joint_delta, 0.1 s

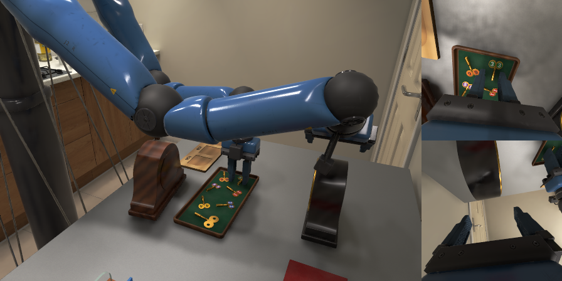R joints 17 44 63 51 -99 -74, 708 -224 213, 26 72 -64, -94 35 1, 94. L joints -34 29 71 2 -99 -77, 513 -86 23, -1 -3 -100, 93 -37 0, 30. Torso joints 717. Base. Camera 471 -820 493, -5 90 -44, 100 5 0

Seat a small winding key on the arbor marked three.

R499500500499500501500 L556487552619478471509 B500500500
